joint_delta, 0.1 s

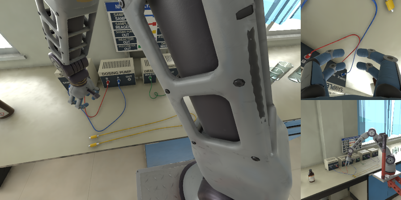R joints -46 28 109 -1 25 -97, 716 428 116, 22 22 -95, -80 60 -5, 26, tips 19 -21 130, 18 21 131, -18 21 130, -18 -21 131. Torso joints 370. Base. Head -9 49. Camera 304 178 538, 65 -10 -75, -15 -99 0

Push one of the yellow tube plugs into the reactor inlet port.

R467491507485560394499t500500500i500500500m500500500r500500500 B500500500
